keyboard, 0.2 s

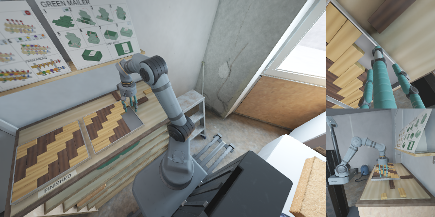R -230 584 519, -9 99 -7, 78 11 61, 63. Base. Camera 658, 0 75 66, 100 0 0

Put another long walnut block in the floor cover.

> d11 r1 w44 k1 j2
